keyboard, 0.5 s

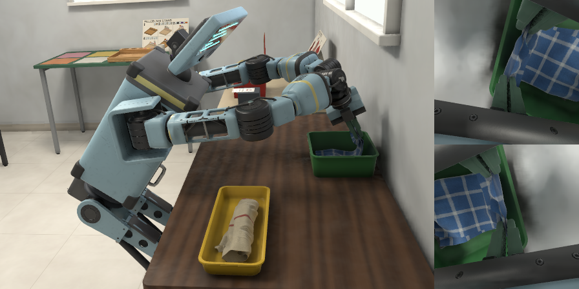R 425 520 1403, 46 88 7, 88 -44 -17, 5. L 440 521 1493, 43 89 -17, -89 44 6, 2. Base. Camera 645, -2 35 93, 100 6 0

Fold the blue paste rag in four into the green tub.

R> a39 f34 w6 i1 j8 x1 L> a39 f35 w5 i1 e2 j8
